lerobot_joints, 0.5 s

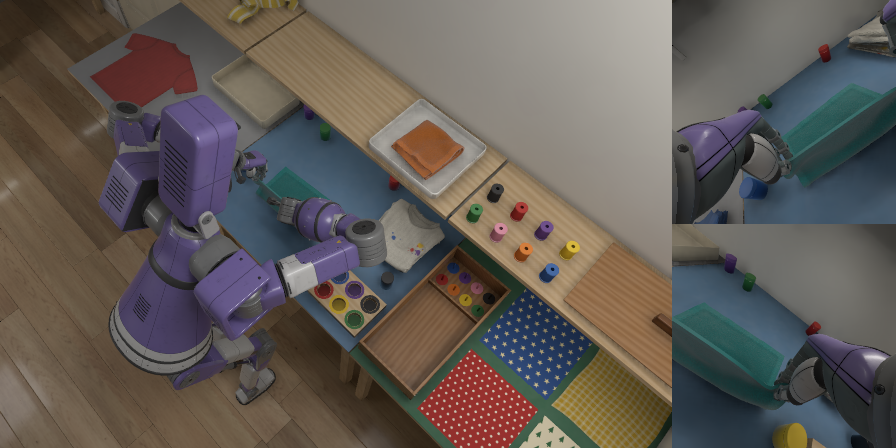R joints 115 22 -121 121 37 -73 112, 423 -12 835, -7 0 -100, 100 7 -7, 0, tips 15 38 126, 21 51 126, 4 51 127, -13 47 122. L joints 75 72 -79 135 28 -67 74, 401 224 845, -5 0 -100, -100 0 5, 0, tips 14 -44 122, 22 -56 125, 4 -53 123, -12 -51 122. Torso joints 429. Base. Camera -102 -640 2353, 33 33 -88, 72 -70 1
{"right_j1.pos": 114.9, "right_j2.pos": 22.4, "right_j3.pos": -120.9, "right_j4.pos": 120.7, "right_j5.pos": 37.4, "right_j6.pos": -73.0, "right_j7.pos": 112.0, "right_grip.pos": 0, "right_thumb_x.pos": 14.9, "right_thumb_y.pos": 37.8, "right_thumb_z.pos": 125.6, "right_index_x.pos": 21.0, "right_index_y.pos": 51.3, "right_index_z.pos": 125.9, "right_middle_x.pos": 4.3, "right_middle_y.pos": 50.7, "right_middle_z.pos": 126.6, "right_ring_x.pos": -12.7, "right_ring_y.pos": 47.4, "right_ring_z.pos": 121.6, "left_j1.pos": 74.7, "left_j2.pos": 71.8, "left_j3.pos": -78.8, "left_j4.pos": 134.6, "left_j5.pos": 27.5, "left_j6.pos": -66.9, "left_j7.pos": 74.5, "left_grip.pos": 0, "left_thumb_x.pos": 14.4, "left_thumb_y.pos": -43.6, "left_thumb_z.pos": 122.0, "left_index_x.pos": 21.9, "left_index_y.pos": -56.5, "left_index_z.pos": 125.3, "left_middle_x.pos": 3.7, "left_middle_y.pos": -53.0, "left_middle_z.pos": 123.3, "left_ring_x.pos": -12.5, "left_ring_y.pos": -51.2, "left_ring_z.pos": 121.8, "t1.pos": 428.6, "forward.pos": 0.0, "left.pos": 0.0, "turn_left.pos": 0.0}

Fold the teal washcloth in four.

{"right_j1.pos": 114.9, "right_j2.pos": 22.2, "right_j3.pos": -120.4, "right_j4.pos": 117.1, "right_j5.pos": 40.5, "right_j6.pos": -70.0, "right_j7.pos": 108.7, "right_grip.pos": 0, "right_thumb_x.pos": 16.7, "right_thumb_y.pos": 59.1, "right_thumb_z.pos": 117.8, "right_index_x.pos": 19.7, "right_index_y.pos": 38.6, "right_index_z.pos": 121.1, "right_middle_x.pos": 4.7, "right_middle_y.pos": 44.2, "right_middle_z.pos": 123.3, "right_ring_x.pos": -12.7, "right_ring_y.pos": 47.3, "right_ring_z.pos": 121.6, "left_j1.pos": 77.9, "left_j2.pos": 69.9, "left_j3.pos": -80.5, "left_j4.pos": 130.9, "left_j5.pos": 31.2, "left_j6.pos": -66.8, "left_j7.pos": 72.9, "left_grip.pos": 0, "left_thumb_x.pos": 16.4, "left_thumb_y.pos": -52.5, "left_thumb_z.pos": 118.6, "left_index_x.pos": 20.8, "left_index_y.pos": -47.8, "left_index_z.pos": 122.2, "left_middle_x.pos": 3.7, "left_middle_y.pos": -52.7, "left_middle_z.pos": 123.2, "left_ring_x.pos": -12.5, "left_ring_y.pos": -51.1, "left_ring_z.pos": 121.9, "t1.pos": 429.8, "forward.pos": -0.1, "left.pos": 0.2, "turn_left.pos": 0.0}
